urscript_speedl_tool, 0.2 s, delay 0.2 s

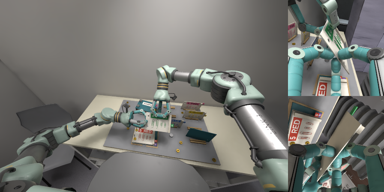R 85 432 309, -10 73 -68, -11 -68 -72, 0, tips 0 -9 132, 5 5 132, -6 5 132. L 21 457 305, 99 0 -15, -12 -65 -75, 8, tips 0 12 133, 11 -6 133, -10 -6 133. Base. Camera 628, 0 67 75, 100 0 0

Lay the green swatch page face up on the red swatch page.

speedl(in_tool([0.000, 0.000, 0.000, 0.00, 0.00, 0.00]), a=5) # right
rq_move(230) # right
set_thumb([0.000, 0.000, 0.000]) # right
set_index([0.000, 0.000, 0.000]) # right
set_middle([0.000, 0.000, 0.000]) # right
speedl(in_tool([0.000, 0.000, 0.000, 0.00, 0.00, 0.00]), a=5) # left
rq_move(255) # left
set_thumb([0.000, -0.006, -0.013]) # left
set_index([-0.011, 0.005, -0.018]) # left
set_middle([0.015, 0.009, -0.022]) # left
set_base([0.000, 0.000, 0.00])
